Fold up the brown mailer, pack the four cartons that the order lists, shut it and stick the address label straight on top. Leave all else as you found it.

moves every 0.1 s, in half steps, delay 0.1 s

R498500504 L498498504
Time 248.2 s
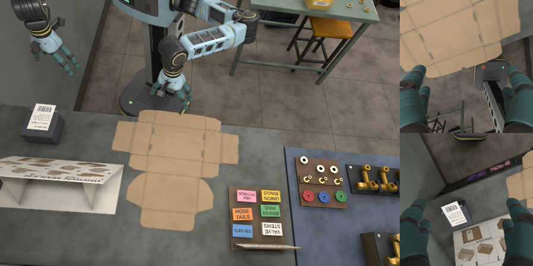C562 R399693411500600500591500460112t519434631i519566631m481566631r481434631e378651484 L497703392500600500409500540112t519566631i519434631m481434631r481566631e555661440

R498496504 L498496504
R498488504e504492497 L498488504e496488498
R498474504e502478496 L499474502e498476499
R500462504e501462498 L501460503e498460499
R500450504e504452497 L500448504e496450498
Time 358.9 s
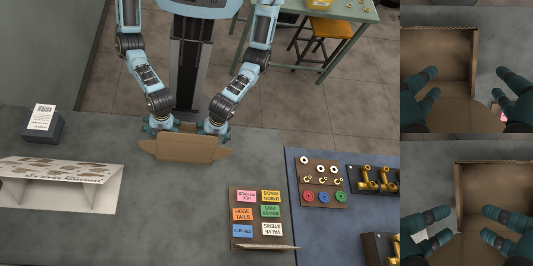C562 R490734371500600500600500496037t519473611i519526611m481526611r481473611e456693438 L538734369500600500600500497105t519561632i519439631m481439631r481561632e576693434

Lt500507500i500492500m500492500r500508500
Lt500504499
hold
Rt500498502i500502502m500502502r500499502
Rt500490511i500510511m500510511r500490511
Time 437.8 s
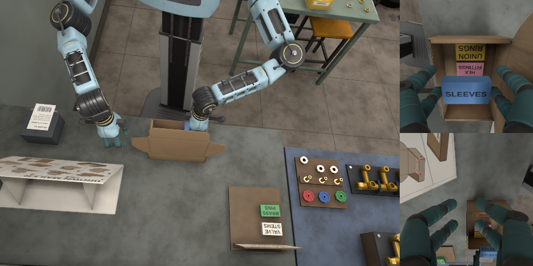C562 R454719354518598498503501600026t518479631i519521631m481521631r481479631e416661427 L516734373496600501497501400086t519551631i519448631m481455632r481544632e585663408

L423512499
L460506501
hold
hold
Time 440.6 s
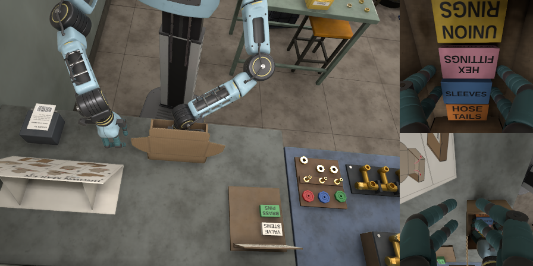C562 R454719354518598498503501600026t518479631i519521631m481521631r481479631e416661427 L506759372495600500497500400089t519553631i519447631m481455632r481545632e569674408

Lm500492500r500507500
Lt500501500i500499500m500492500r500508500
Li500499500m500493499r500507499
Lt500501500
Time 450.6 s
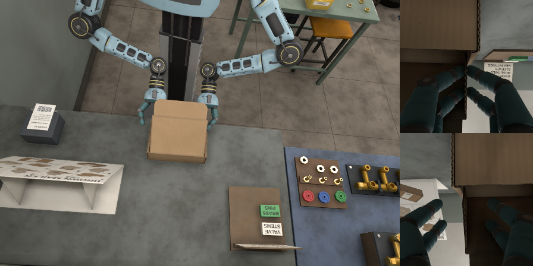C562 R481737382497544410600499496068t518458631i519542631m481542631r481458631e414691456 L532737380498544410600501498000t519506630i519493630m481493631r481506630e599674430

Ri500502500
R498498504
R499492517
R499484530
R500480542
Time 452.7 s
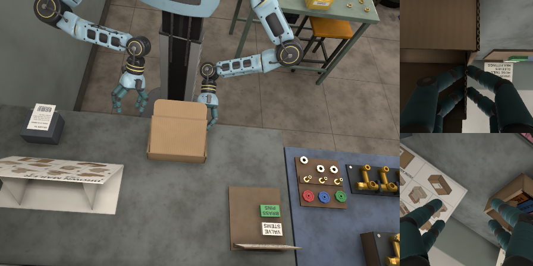C562 R459715385480583448576546546069t518458631i519542631m481543631r481458631e400666439 L532737380498544410600501498000t519506630i519493630m481493631r481506630e599675430

R529452476540420532500
R540460481532412517500
R552468483527410508500
R570478489521420501500
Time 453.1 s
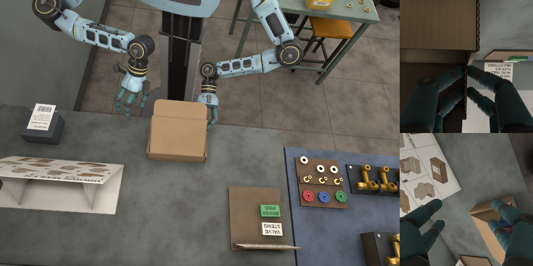C562 R464707381485591460535542583069t518458631i519542631m481543631r481458631e402657432 L532737380498544410600501498000t519506630i519493630m481493631r481506630e599675430

R586486492516436499500
R600496499508460497500
R607504504
R602510509
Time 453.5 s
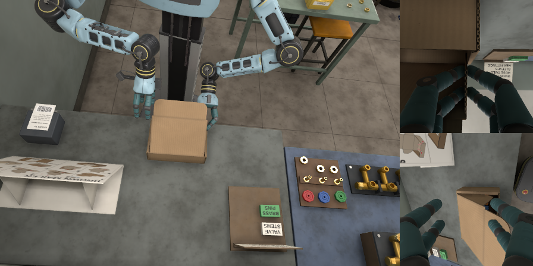C562 R479706379498594466504534594069t518458631i519542631m481543631r481458631e412656427 L532737380498544410600501498000t519506630i519493630m481493631r481506630e600675430

R590514512
R559518515
R529520518
R508514515
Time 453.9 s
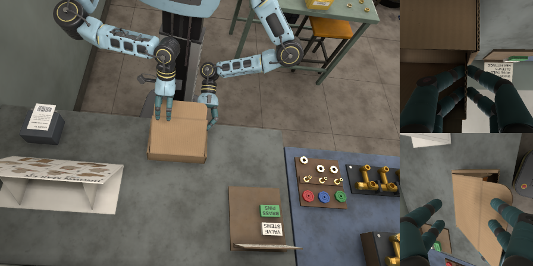C562 R494708381499594466503534594069t518458631i519542631m481543631r481458631e422658424 L532737380498544410600501498000t519506630i519493630m481493631r481506630e599675430

R500508509500500500500
hold
hold
hold
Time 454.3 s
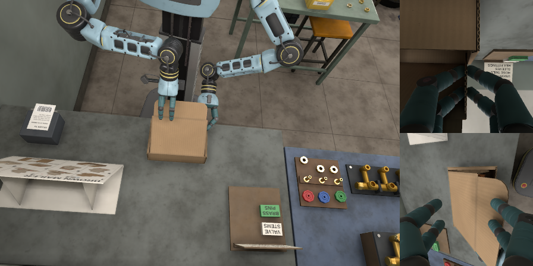C562 R494710382499594466503534594069t518458631i519542631m481543631r481458631e422659424 L532737380498544410600501498000t519506630i519493630m481493631r481506630e600675430

hold
hold
R496498503
hold
R496498503 Lm500524485
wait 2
Lt500493497i500512495m500513494r500489495
Lt500499500i500499500m500499500r500499500
Lt500502500i500498500m500498500r500502500
Lt500504500i500496500m500496500r500504500
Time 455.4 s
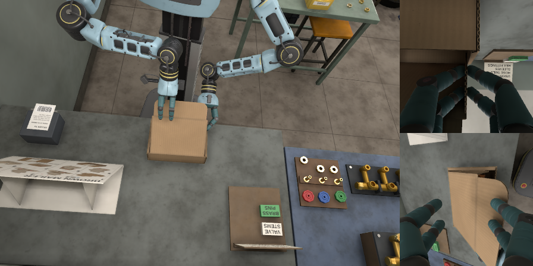C562 R494710382499594466503534594069t518458631i519542631m481543631r481458631e422659424 L532737380498544410600501498001t519508631i519491631m481491631r481508631e600674430

Lt500511500i500490500m500490500r500511500
Lt500523499i500478500m500478500r500523500
Lt500531499i500469500m500469500r500532500
Lt500536500i500463500m500464500r500537500
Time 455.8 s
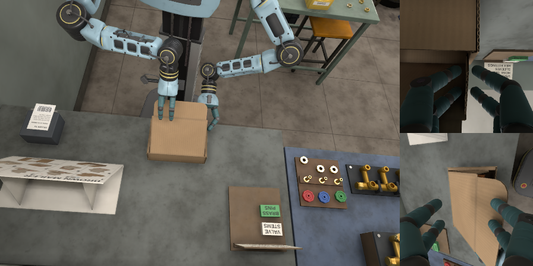C562 R494710382499594466503534594069t518458631i519542631m481543631r481458631e422659424 L532737380498544410600502498042t519530631i519472631m481472632r481528631e599675430

Lt500536500i500465500m500466500r500534500
Lt500524500i500474499m500473499r500526500
Li500484499r500516499
Rm500500499
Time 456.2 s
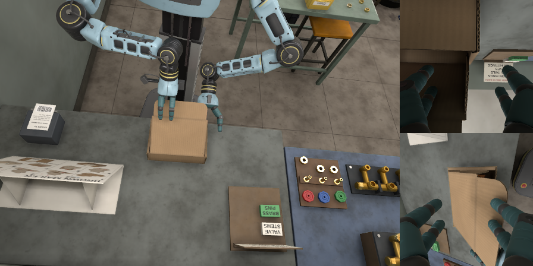C562 R494710382499594466503534594069t518458631i519542631m481542631r481458631e422659424 L532737380498544410600502498112t519565631i519437632m481436632r481563632e599675430

hold
hold
L499494511
L500488524
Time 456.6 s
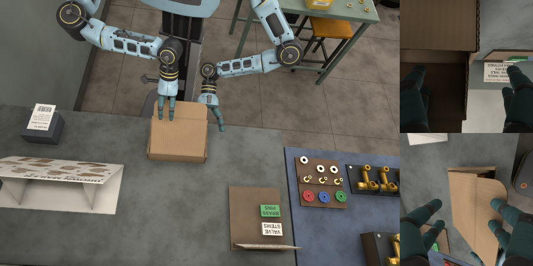C562 R494710382499594466503534594069t518458631i519542631m481542630r481458631e422659424 L532737380498544410600502498112t519566631i519434631m481434631r481566631e600675431

Rm500500501 L500482538
L499478544
L503476546
L505478545
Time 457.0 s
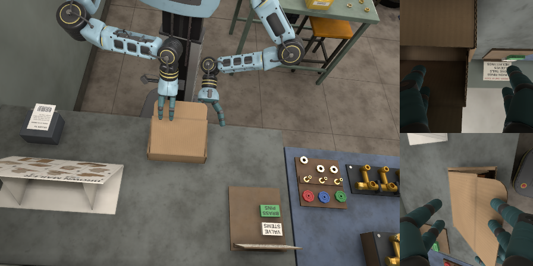C562 R494710382499594466503534594069t518458631i519542631m481542631r481458631e422659424 L533733388498544410600502498112t519566631i519433631m481434631r481566631e601674433

L527482537
Ri500501501 L560490522
L588496506502500501500
L600500494506500501500
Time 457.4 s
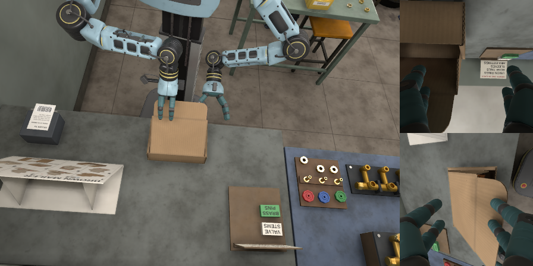C562 R494710382499594466503534594069t518458631i519542632m481542631r481458631e422659424 L543732391497545411600502498112t519566631i519433631m481434631r481566631e608668436

L585500474520502501500
Ri500501500 L554498451537504502500
L528494431552504503500
Ri500501499 L511490421559504506500
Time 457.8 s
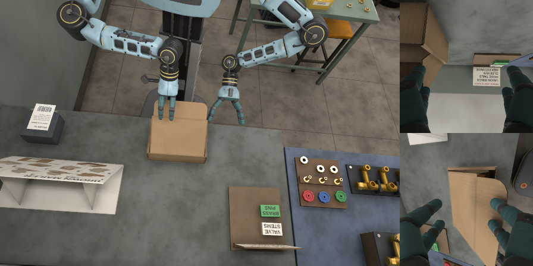C562 R494710382499594466503534594068t518458631i519542632m481542631r481458631e422659424 L553733382496563423600503497112t519566631i519434631m481434631r481566631e615654438

L505488420561506507500
L501488419562506510500
L501488419562506510500
L499488418562506510500
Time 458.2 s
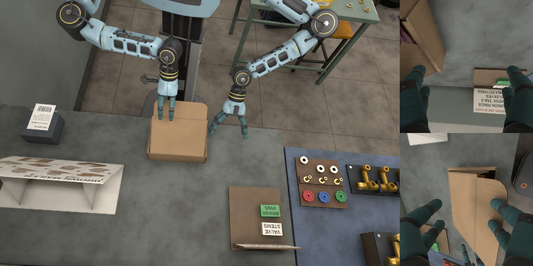C562 R494710382499594466503534594069t518458631i519542631m481542631r481458631e422659424 L554732370492584446600507496112t519566631i519434631m481434631r481566631e615648435

L497490417563506508500e460510430
L493492417563506508500e444514413
L477496418560506509500e423524401
L457500418557506510500
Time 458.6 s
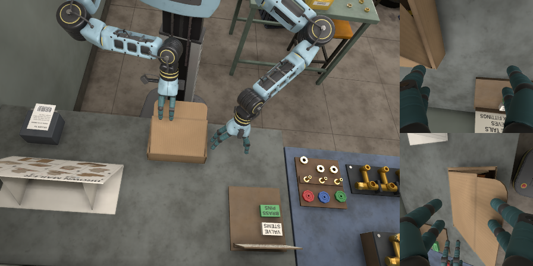C562 R494710382499594466503534594069t518458631i519542631m481542631r481458631e422659424 L553732354486598484599514497112t519566631i519434631m481434631r481566631e607650422

L433508431548506507500
L412514447531504506500
L399520465514502502500
L396524477504500500500
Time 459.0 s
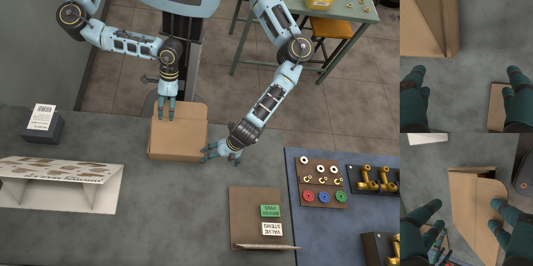C562 R494710382499594466503534594069t518458631i519542631m481542631r481458631e422658424 L538734345482598503598518497112t519566631i519434631m481434631r481566631e589656407

L396528481
R498498504i500501501 L397532484
L401546490
L412562498
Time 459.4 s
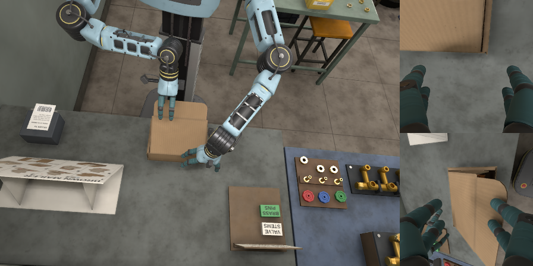C562 R494710382499594466503534594069t518458631i519542631m481542631r481458631e422658424 L523740342482598503598518497112t519566631i519434631m481434631r481566631e572661402

L431568509
Ri500501500 L452560517
L472542522
L487524523
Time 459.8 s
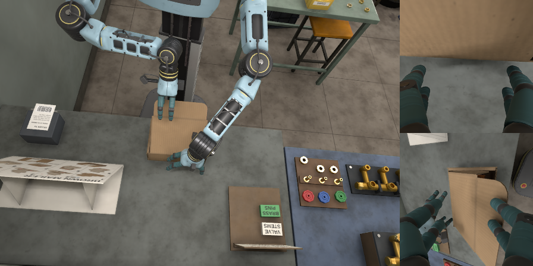C562 R494710382499594466503534594069t518458631i519542632m481542631r481458631e422658424 L513751344483598502598517497112t519566631i519434631m481434631r481566631e562666402

Ri500501499 L494512522
L499504515
hold
hold
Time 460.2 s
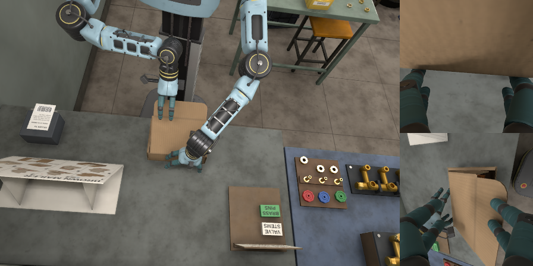C562 R494710382499594466503534594069t518458631i519542631m481542631r481458631e422658424 L513752346483598502598517497112t519566631i519433631m481434631r481566631e563667402

hold
R498518513504498500500 Li500501500
R499538521507498499500
R498552528512498499500
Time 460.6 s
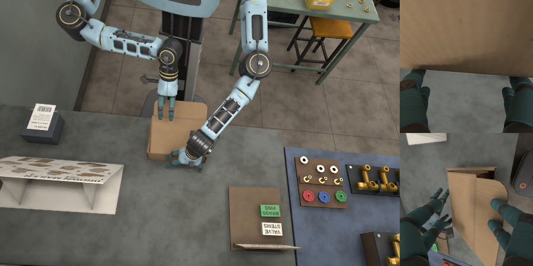C562 R494712383499595468502532595069t518458631i519542631m481542631r481458631e422660425 L513752346483598502598517498112t519566631i519434631m481434631r481566631e563667402

R500558529513498500500
R499558526515500501500m500501499
R500560524515500501500
R500560522513500500500
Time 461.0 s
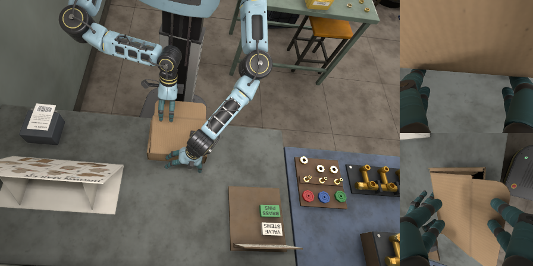C562 R494722387499597476502524597069t518458631i519542631m481542631r481458631e422664426 L513752346483598502598517498112t519566631i519434631m481434631r481566631e563667402

R499560521512500499500i500501501m500501500
R498562519509500500500
R499562517507500499500
R498562513
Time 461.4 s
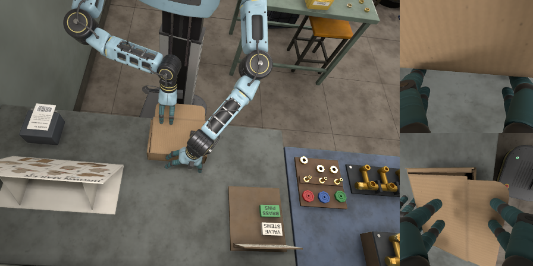C562 R494733390499598482502518598068t518458631i519542631m481542631r481458631e424668428 L513752346483598502598517498112t519566631i519434631m481434631r481566631e563667402

R499562511498500499500
R498556508478500500500i500502500
R497548505458500500500
R498532499446500501500
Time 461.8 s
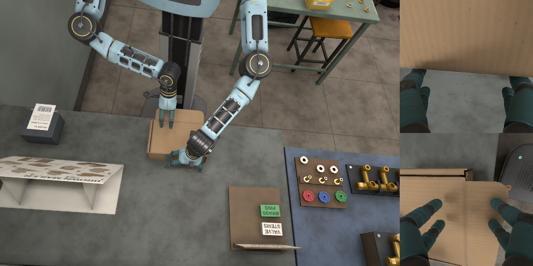C562 R494743391499596473502527596069t518458631i519543631m481543631r481458631e424672431 L513752346483598502598518497112t519566631i519434631m481434631r481566631e563667402

R498518490445500500500i500501500
R498504477453500500500
R498494468467498500500
R498478466489500499500i500498500m500497501 Li500499500
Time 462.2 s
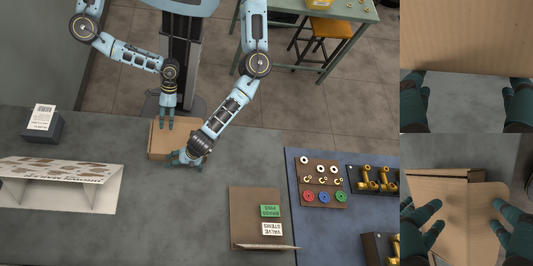C562 R494744388499586449501551586075t518458631i519549631m481548630r481458631e423674433 L513752345483598502598517498112t519566631i519435632m481434631r481566631e563667402

R498466466509500500500i500495500m500494501
R498458468524502500500i500492500m500491501 Li500498499
R496456467533502500500i500492500m500490501
R498458468540500499500i500493500m500490501
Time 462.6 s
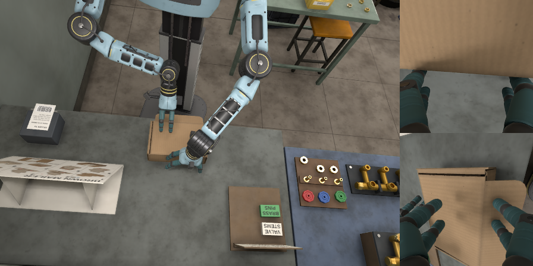C562 R493738382498592462502538592068t518458631i519542631m481542631r481458631e424670430 L513752346483598502598518498112t519566631i519434631m481434631r481566631e563667402

R498460466543500498500i500499500m500493500 Li500498499
R500472467539500497500i500501500m500496500
R500484467534500498500m500499500
R500494476521500499500i500502500m500499500
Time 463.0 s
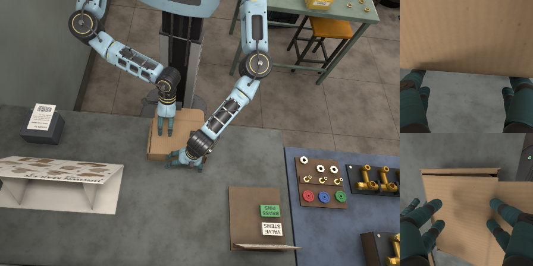C562 R493734378499598482502518598068t518458631i519542631m481542631r481458631e429666426 L513752346483598502598517498112t519566631i519434631m481434631r481566631e563667402

Ri500501500m500497500
hold
Rm500493500
Rm500492500
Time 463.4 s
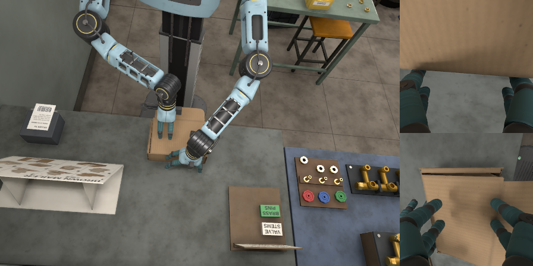C562 R494734376499599487501513599069t518458631i519542631m481546631r481458631e431666426 L513752346483598502598517498112t519566631i519434631m481434631r481566631e563667402

Rm500491500
R501500521
R505500555494502499500m500490500
R511502589489502499500m500491500
R516504610485500499500m500497500
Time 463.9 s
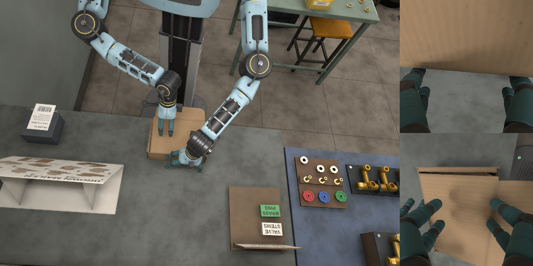C562 R495734385500598483502517598068t518458631i519542631m481536631r481458631e428667427 L513752346483598502598517498112t519566631i519433631m481434631r481566631e563667402

R518504615482500500500m500501500 Li500501500
R520504616482500500500m500505500
R523506615482500500500m500506500
R525506616482500500500
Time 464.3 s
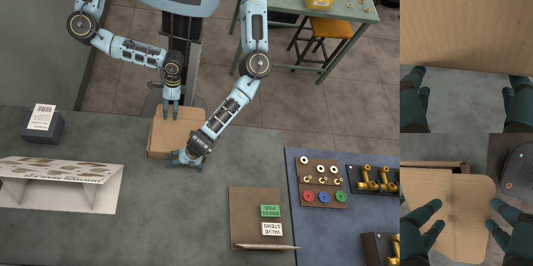C562 R499735404499596472502528596069t518457631i519542631m481541631r481457631e424671430 L513752346483598502598517497112t519566631i519434631m481434631r481566631e563667402

R522516608482500500500
R521534596484500501500e522528515
R515556567488500501500
R507572528r500501500
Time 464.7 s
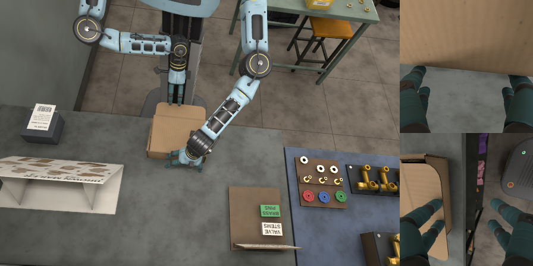C562 R502741418499593463502537593069t518457631i519542631m481542631r481457631e427676433 L513752346483598502598517497112t519566631i519434631m481434631r481566631e563667402

R501574498500500500500
R497564483507500499500
R497544479512500499500
R498522477516500499500
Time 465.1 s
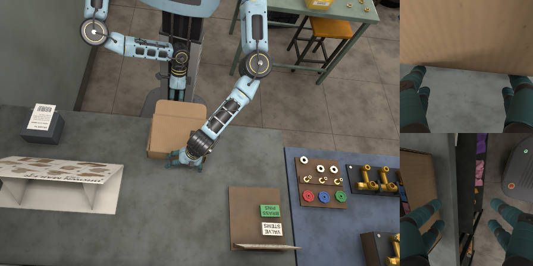C562 R502752416499594467502533594069t518457631i519542631m481542631r481457631e429679435 L513752346483598502598517497112t519566631i519434631m481434631r481566631e563667402

R499500473516500499500
R499480469516500499500
R499468469516500499500
R498462468514500498500
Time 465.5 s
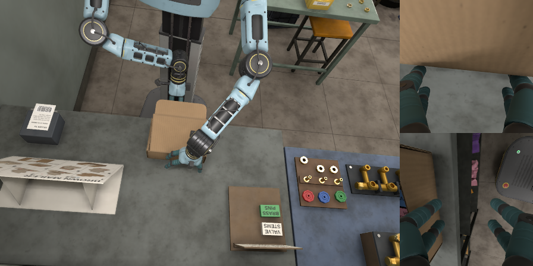C562 R502749410499597476502524597069t518457631i519542631m481542631r481457631e429677433 L513752346483598502598517498112t519566631i519434631m481434631r481566631e563667402

R498464466512500499500
R498468462509500500500
R499474460507500499500
R498480457
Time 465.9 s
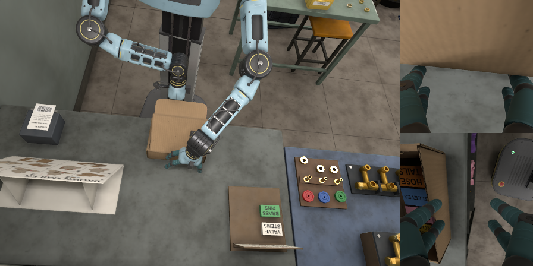C562 R502744405499598481502519598069t518457631i519542631m481542631r481457631e429674431 L513752346483598502598517497112t519566631i519434631m481434631r481566631e563667402

R497488454503500499500
R497496454
R497496479
R499486521499500502500
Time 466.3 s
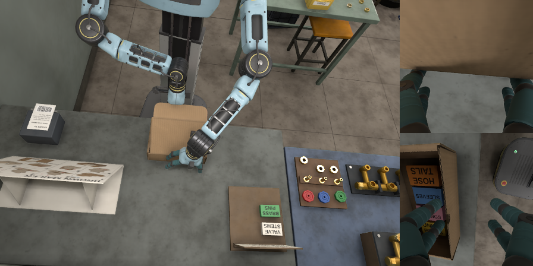C562 R502742398500598481502519598069t518457631i519542631m481542631r481457631e430672430 L513752345482598502598518497112t518567631i519434631m481434631r481566631e563667402

R500468560495500502500
R501452578488500501500 Li500499501
R500434575484500501500 Lt500499500
R498420556486500502500
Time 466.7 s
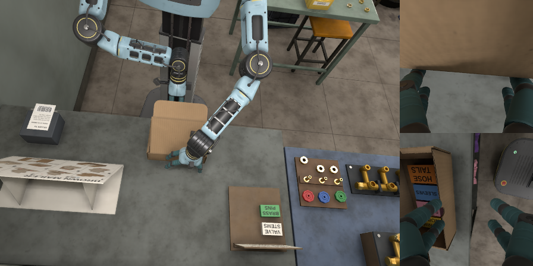C562 R502735408500597475502525597069t518457631i519542631m481542631r481457631e427671430 L513752346483598502598518497112t519566631i519433631m481434631r481566631e563667402

R496414527493500501500 Lt500499500
R494414495506500501500
R488430461521500501500 Li500501499
R480456431538500500500
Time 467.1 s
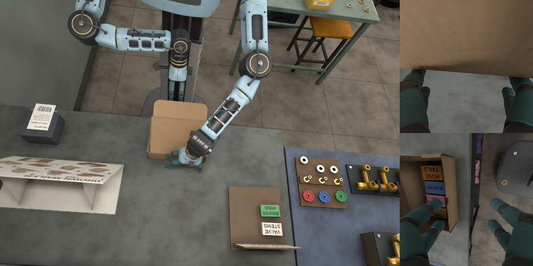C562 R501721409499597477502523597069t518457631i519542631m481542631r481457631e425667427 L513752346482598502598518497112t519565631i519434632m481434631r481566631e563667402

R473478412547500498500 Lt500501500
R470490404552500498500
R472492400555500497500
R473494399555500497500 Li500499500
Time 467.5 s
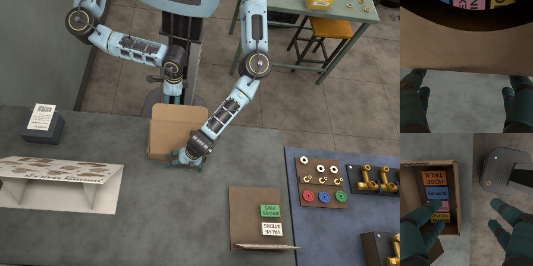C562 R496719391499599511502489599068t518458631i519542631m481542631r481459631e429663425 L513751346483598503598517498112t519566631i519435631m481434631r481566631e563667402

R477494418546502497500
Rr500497499 Li500498500
R492498480
Rr500495499 Li500497499
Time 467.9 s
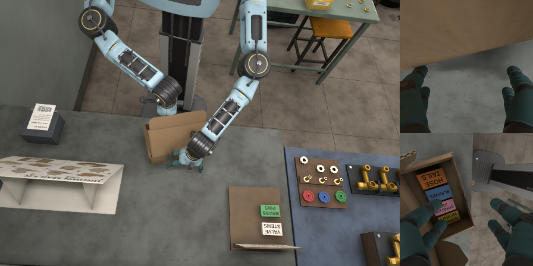C562 R494718383501596526502474596069t518458631i519542631m481542631r481459631e439659422 L513751346483598505598518498112t519566631i519434631m481434631r481566631e562667402

hold
Rr500496499 Li500498499
R497500501500500500500
hold
